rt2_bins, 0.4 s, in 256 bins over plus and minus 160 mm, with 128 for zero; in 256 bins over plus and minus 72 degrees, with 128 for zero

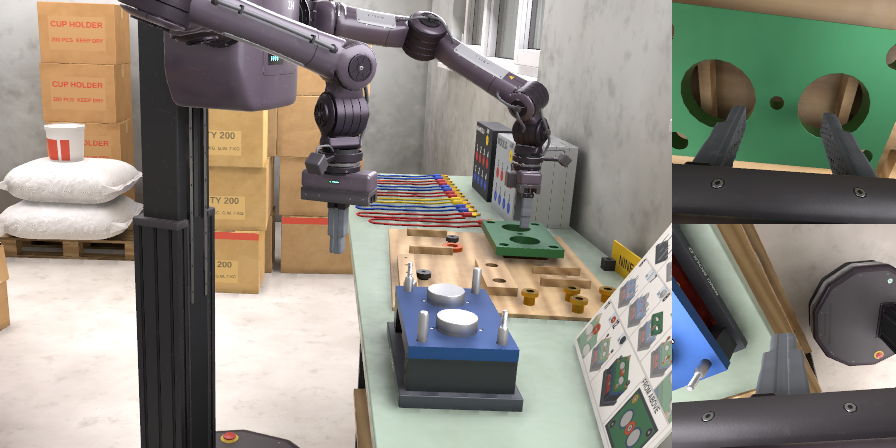R 370 -299 167, 0 0 -100, -100 0 0, 0. L 603 359 85, 0 0 -100, 30 -95 0, 62. Base. Camera 720 -1337 491, -31 92 -26, 94 33 3

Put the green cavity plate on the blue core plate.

0 128 128 128 128 128 128 254 129 134 125 128 128 127 110 128 128 128
